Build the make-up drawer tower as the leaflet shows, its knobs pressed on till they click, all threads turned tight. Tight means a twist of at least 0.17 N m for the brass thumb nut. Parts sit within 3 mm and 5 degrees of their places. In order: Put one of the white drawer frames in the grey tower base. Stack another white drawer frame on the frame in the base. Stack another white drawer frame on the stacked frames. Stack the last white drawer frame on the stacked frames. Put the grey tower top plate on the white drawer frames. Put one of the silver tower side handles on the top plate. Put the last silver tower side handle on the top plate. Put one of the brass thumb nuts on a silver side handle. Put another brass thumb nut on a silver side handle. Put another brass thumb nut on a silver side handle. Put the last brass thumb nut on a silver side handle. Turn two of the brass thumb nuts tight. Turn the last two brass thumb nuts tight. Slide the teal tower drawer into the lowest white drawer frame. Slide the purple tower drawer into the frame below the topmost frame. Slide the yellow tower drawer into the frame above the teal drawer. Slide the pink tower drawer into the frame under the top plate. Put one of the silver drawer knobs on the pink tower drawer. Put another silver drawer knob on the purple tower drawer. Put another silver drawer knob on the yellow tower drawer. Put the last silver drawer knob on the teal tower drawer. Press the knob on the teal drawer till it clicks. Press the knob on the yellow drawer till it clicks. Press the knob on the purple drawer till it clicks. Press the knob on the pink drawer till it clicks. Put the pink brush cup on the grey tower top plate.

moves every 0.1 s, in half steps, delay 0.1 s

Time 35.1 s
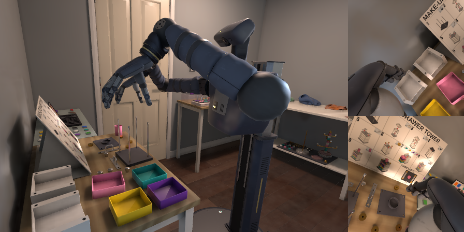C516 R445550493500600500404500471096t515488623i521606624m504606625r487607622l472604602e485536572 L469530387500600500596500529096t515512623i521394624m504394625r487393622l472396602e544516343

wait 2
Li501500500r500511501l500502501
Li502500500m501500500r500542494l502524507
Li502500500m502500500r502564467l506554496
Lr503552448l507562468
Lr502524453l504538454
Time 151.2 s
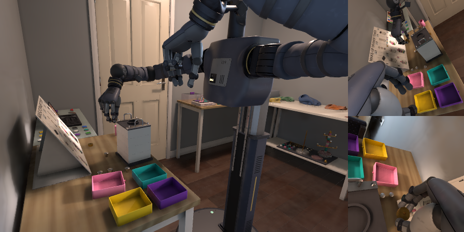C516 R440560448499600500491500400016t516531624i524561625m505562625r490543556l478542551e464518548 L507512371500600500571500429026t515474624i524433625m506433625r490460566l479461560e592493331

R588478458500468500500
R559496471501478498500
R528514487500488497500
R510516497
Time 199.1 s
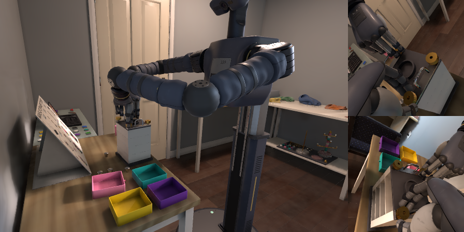C516 R456563477500600501518500402022t513529624i524566625m506565625r491540560l479540554e479507574 L455563440500600500518500402022t517473624i523436625m506436625r490460561l479460554e518523370

R501500498499406502500e453514440 L503502500500408500500e533534475
R501500498499404502500t501498500m500501500r500500502l500500502 L502500501500406500500t499500500m500499500r500500501l500500502e529570505
R500500500500400500500 L500500503500398500500t499501500i500499500r500500502e520574526
R500500500500394500500t502503500i500498500m500497500r499500505l500500505 L500498500500392500500t498498501i500501501m500502501r500500505l500501505
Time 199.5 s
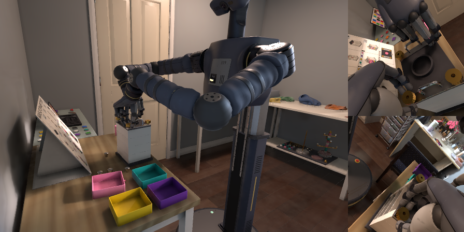C516 R456563477500600500576500436025t514527624i524567625m506567625r491540561l479539555e470510562 L456563440500600500576500435024t516473624i523434625m506433624r490460561l478460555e525529365

R500500500502390501500t501503500i500499500m500499500 L500500500500390500500t499497501i500503501m500503501
R501500498502392501500t501507499i500498500m500497499r500500501l500500501 L501500498500392500500t499496500
R501500498502428501500t501511497i499496499m500496498r500500497l501500497 L500500500499426502500t500496499i500501500
R500500500502476501500l501500497 L500500500497474500500t500497500i500502500m500501500
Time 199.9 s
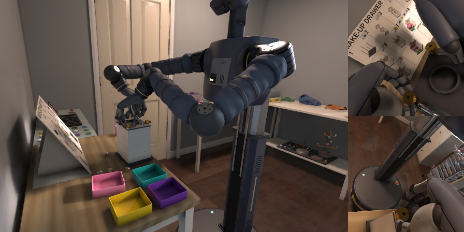C516 R456563476500600499600500506022t516528624i524565625m506565625r490540565l478539559e461513545 L456563440500600501600500505021t514471625i523436626m506436626r490460566l478461560e524538374

R502500501502536501500t500511497i499496499m500496499r500500497l501501497e509494527 L502500501497536498500t501497500
R503500500500584500500r500500497l501501498 L500500500498584499500t501496499
R503500500500608500500l500500498 L501500498500606500500
R500500500500612500500r500500497l500500498 L501500498500610500500i500501499e512466456
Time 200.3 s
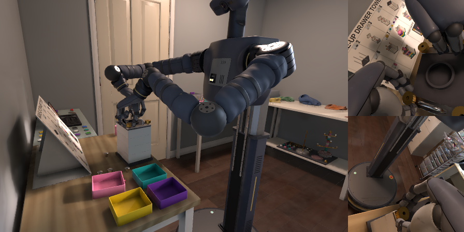C516 R456563477500600500596500473018t515530624i523563625m507563624r490540561l479540555e462512548 L456563440500600500596500472020t516472625i524437626m506436626r490460566l478461560e525536372

R500500500500608500500l500500498 L498500499501608498500t499496498e495454471
R500500500500604500500t502510498r500501497l500501498 L498498499503604500500t499496499m500501499e480438484
R500500500499600502500 L498498499503600500500
R500500500499598502500 L498498499503598500500t499497499
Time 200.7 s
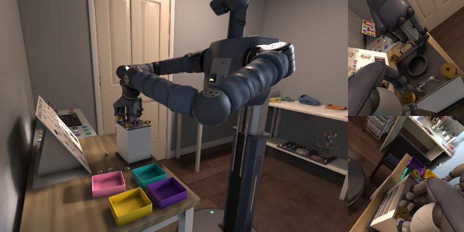C516 R456563477500600501550501414018t515530624i523564625m507563624r490541558l478541553e472510565 L456563440500600499550499414019t516471624i524436625m506436625r490460566l478461560e524527365

R500500500497582500500t500506499i500498500m500498500 L499498502503582500500t499499500i500501500m500501500
R500500500498548499500t499500500i500499500m500499500r500500501 L499498502503550500500t500501500m500501500
R500500500500504500500t499498500i500501500m500501500 L500498500500504500500t500501500i500499500m500499500e496492499
R498502499500454500500t500497500i500502500m500502500e479502478 L498500499500452500500t500502500i500497500m500497500e521498468
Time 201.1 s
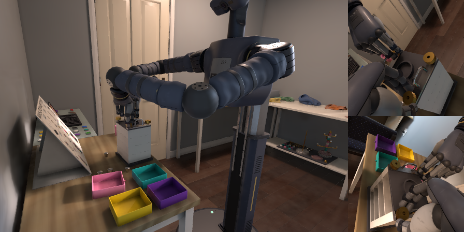C516 R456563477500600500506500400020t515530624i523564625m507564625r490541557l478541552e480507574 L456563440500600500505500400021t517472625i524436625m506437625r490460566l478461560e518524372

R498502499500418500500 L500500497500418500500m500496500
R501500498500404500500 L503502500500406500500t500502500e536524468
R501498498500402500500 L503500502500404500500t499501500i500498500m500498500e531556497
R500498500500398500500t500499500i500501500m500501500r500500502l500500502 L502500501500398500500e524576524
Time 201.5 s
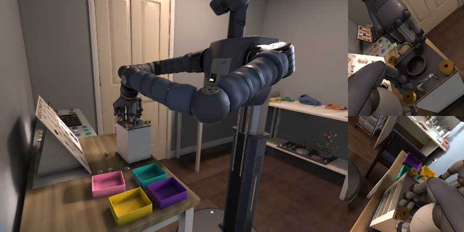C516 R456563477500600500559500419024t515527624i523566625m507566625r490541558l478541552e473509567 L456563440500600500559500419026t516474625i524433625m506433625r490460566l478461560e523525365

R500500500500394500500t500501500i501500500m499500500r500499507l501498505 L500500500500394500500t499498500i500501500m500501500
R501502498502392501500t500503500i500499500m500499500r500499508l501498507 L500500500500390500500m500501500
R501500498502390501500t501507498i500497499m500497499r500500504l500499504 L500498500500388500500t500493498i499503499m500503499r500500499l501500499
R500500500502416501500t500502500i499500500m501500500r500501502l500500503e473498435 L500498500499414502500t499496500i500504500m500504500r499500500l501500500
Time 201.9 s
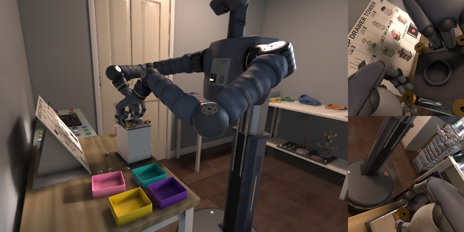C516 R456563476500600499599500484023t515528624i524566625m506566625r490540565l479539558e464512550 L456563440500600501599500483024t516473625i524434625m506433625r490460566l478461560e526537371

R500500500503458500500t500506499i500499500m500499500r500501500l500501500 L502500501497458500500t500496500i500502500m500501500
Rt500509498i500497500m499497499r500500497l500500498 Lt501492498i500503499m500502499r500499498l500499498
Rt500511497i500496499l501500497 Lt502488496i499504498m500503498r500500497l500500497
R503500500t500511497i499496499m500496499l501500497 Lt502490497l501500497
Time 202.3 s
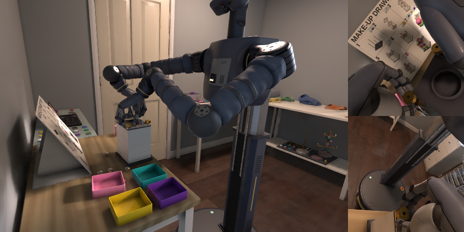C516 R456563477500600500599500512019t516530624i524564625m506564624r490540564l479539558e460512541 L456563440500600500599500512019t514470624i524436625m506436624r490460565l479461558e523540378

Rt500511497i499496499m500496499r500500497l501501498 L498500499500500500500t502489497i499505499m500504499r500500497l501500498
Rl500500498 Lr500500497l501499498
R503500500499530502500r500500497l500500498 L500500500500528500500l500500498
R501500498499574502500i500497499m500497499r499500497l500500498 L500500500498574499500m500502499r500500497l500500498
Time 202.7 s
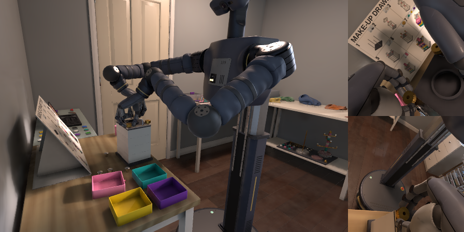C516 R456563476500600500599500511018t516530624i523563625m506563624r491540560l479540555e460512541 L456563440500600500600500510018t514470624i523437625m506437624r490460561l479460555e523540378

R500500500500604500500l500501498 L500500500501604498500t501489497l500500498
R502500501498610499500r500501498l500501498e542492588 L500500500501610498500
R500500500498608499500 L499500502502606501500r500499498l500499498e499454463
R500498500500602500500 L499500502502602501500e483434473
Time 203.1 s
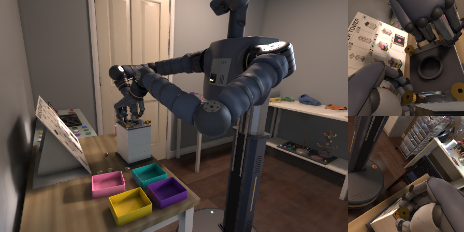C516 R456563477500600500581500442018t515530624i524563625m506563625r490541558l479541552e466512556 L456563440501600499581499442018t514470624i523437625m506437624r490460559l479460553e526535368

R500498500499598502500t501511497r499501499l500501499 L500500500503600500500
R500500500499598502500 L500500500501598498500m500502500r500499499l500499499
R500498500497590500500t501508498i499498499m500498499r500501499 L500500503500590500500t500493498i500504499
R500498500498560499500t500502500i500499500m500499500r501500500l500499500 L500500503502560501500t500498500i500501500m500501500
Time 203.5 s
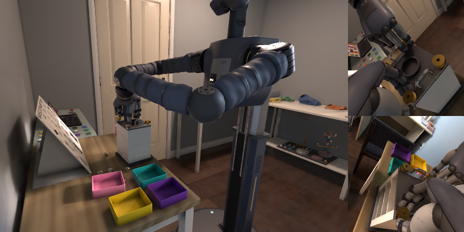C516 R456563477500600501523501403018t515531624i524563625m506564625r490542556l478542551e476508571 L455563440500600500523499403018t515470624i523436625m506437624r490459557l478459552e521526368

R498500499498518499500t500499500i500501500m500501500r501499501 L502500501502520501500t500501500i500499500m500499500r500501501l500501501
R500500497500466500500t500497500i500502500m500502500 L501500498500468500500t500502500i500497500m500497500e513496477
R500500497500428500500t500497500 L501502498498428499500m500497500
R501500498500408500500i500502500m500502500e456512447 L501502498500408500500e536516462
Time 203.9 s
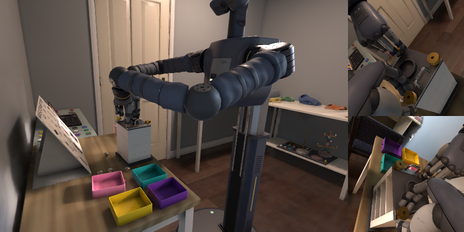C516 R456563477500600500523500403022t515528624i524565625m506565625r491541557l478541551e479507573 L455563440500600500523500403023t515473624i524435625m506436624r490460558l478460552e519525370

R501500498500402500500t500499500i500501500 L503502500500404500500t500501500i500499500m500499500r500500502l501500502e534552489
R500498500500398500500t500499500r500500502l501500502 L502498501500398500500i500499500m500498500r500500504l501501504e529578521
R500500500500392500500i500501500m500501500l501499503 L502498501500392500500m500498501r500501504l500501503
R500500500502388501500t500504500i500497500m500496500r499500508l501499508 L500498500500388500500t501500500r500500506l500501505e498544544
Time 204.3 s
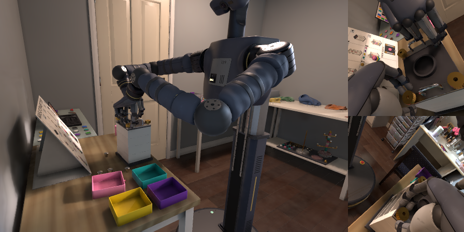C516 R456563477500600499582500442025t515527624i524566625m506567625r491541558l478540552e469510561 L456563440501600500581499442025t514473624i524433625m506434624r490460561l479460555e526534367

R501500498502386501500 L500500500500386500500t501495499i500502500m500501500r500500504
R501500498502408501500 L500500500499406502500t500498500i500501500m500502500r500499503l501500503
R501500498503452500500t500503499i500501500m500501500l500500501 L500498500499448502500t500497500i500504500m500504500
R502500501503506500500t500507498i499500500m500500499r500500499l500500498 L502500501498504499500i499500500m500501500
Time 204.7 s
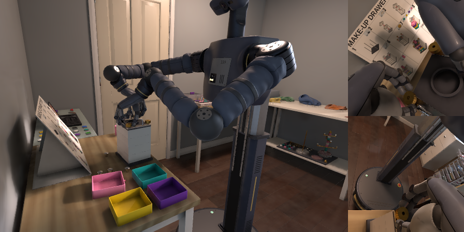C516 R456563476500600499600500509020t515529625i524564625m506563625r490541565l479539560e461512543 L455563440499600501600500509024t514473624i524434625m506434625r490460565l479461559e524541378

R502500501500562500500t501511497i499497499m500497498r500500497e517494547 L502502501497562498500t502493498i500502499m500502499r500500498l500500498
R502502501500598500500l501500497 L500502500498598499500t502490497i500502499m500502498r500500497
R502500501500610500500t502511497i500496499r500500497 L500500497500610500500l501500497
R502500501500610500500r500500497l501501498 L498498499502610501500t499491498i500503500m500503500r499500497
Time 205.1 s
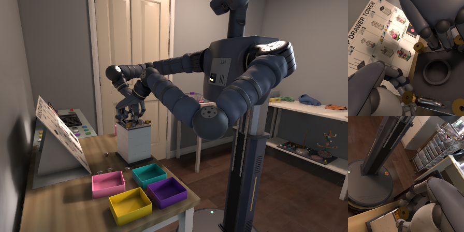C516 R456563476500600500593500463019t514530624i523564625m506563624r490541563l479539557e463512550 L456563440501600499593499463019t517470623i524436624m506436624r491460563l479461557e526539373

R500500503500608500500l500500498 L498498499502606501500r499500497l501499498e488460480
R502500501498606499500r500500497l500500498e553476578 L497498500503604500500m500503499l500500498e473452496
R502500501497602500500t504510497m500497499l500500498 L497498500501602498500t498490498i499504499m500504499r500500497l500500498
R502498501497594500500t503507498i499497499 L499498502502594501500t499493498i499503499m500503499
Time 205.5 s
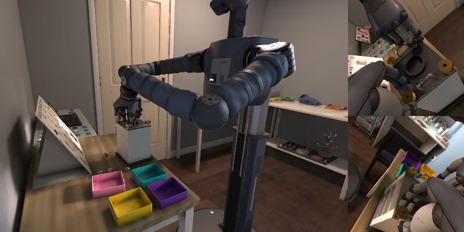C516 R456563477500600501541501409018t513531624i524564625m506563624r490540560l479540554e473509567 L456563440500600499541499409018t517469624i524436625m506437624r490460561l479460555e524531368

R503498500497564500500t501502500i500499500m500499500r500500501l500500501 L499498502503564500500t500498499i500501500m500501500r500499500l501500500
R503498500498524499500t500499500i500501500m500501500 Lt500501500i500499500m500499500r500500502l500500501
R501500498500472500500t500498500i500502500m500502500 L500500500500474500500t500502500i500497500m500497500
R501500498500432500500 L500500500500430500500l500500501
